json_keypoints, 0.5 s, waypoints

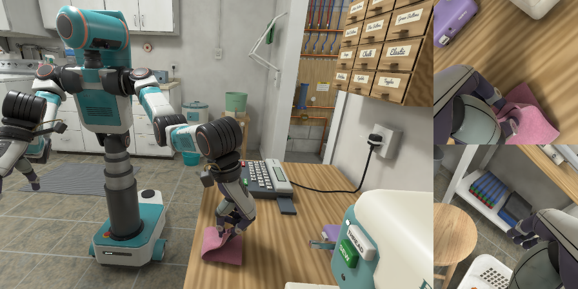R 599 74 90, 0 0 -100, 100 0 0, 93, tips 15 -10 122, 21 103 119, 4 105 123, -13 105 119, -28 101 98. L 613 564 47, -3 -38 -92, -6 -92 38, 0, tips 19 -44 120, 21 -59 122, 6 -37 87, -9 -31 78, -18 -32 70. Camera 1003 556 402, -94 -4 -35, -6 100 4
{"right": {"points": [599.1, 74.2, 209.7, 542.5, 74.4, 89.7, 655.6, 74.3, 89.6], "thumb": [14.8, -9.7, 122.0], "index": [21.3, 103.4, 119.1], "middle": [3.9, 105.1, 122.9], "ring": [-12.6, 105.4, 119.5], "little": [-28.4, 101.5, 98.4]}, "left": {"points": [616.2, 610.3, 158.1, 612.6, 555.1, 51.1, 613.7, 573.6, 43.5], "thumb": [18.8, -44.5, 119.7], "index": [21.1, -59.2, 122.1], "middle": [6.3, -36.6, 86.7], "ring": [-8.5, -31.2, 78.5], "little": [-18.1, -32.1, 70.3]}}

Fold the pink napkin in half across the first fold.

{"right": {"points": [599.2, 74.4, 209.6, 542.5, 74.6, 89.7, 655.6, 74.5, 89.5]}, "left": {"points": [616.2, 604.9, 150.6, 612.5, 560.6, 38.6, 613.8, 579.7, 32.8], "thumb": [19.1, -51.2, 117.5], "index": [20.7, -53.5, 120.2], "middle": [6.6, -36.1, 86.7], "ring": [-8.6, -31.7, 78.4], "little": [-17.5, -32.3, 70.6]}}
